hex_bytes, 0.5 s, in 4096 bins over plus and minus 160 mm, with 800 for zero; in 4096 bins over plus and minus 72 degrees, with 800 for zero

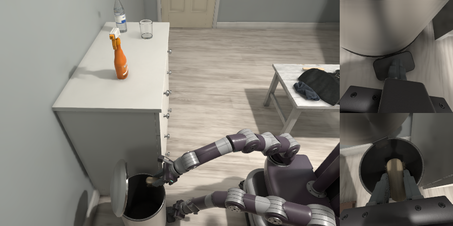R -72 943 524, -68 73 1, 1 1 100, 33. L -4 1356 533, -57 81 13, 24 1 97, 0. Camera 1389, -1 69 72, 100 1 0

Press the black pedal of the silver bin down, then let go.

72475EBD87FC88B804C128007FF800800800800FF2
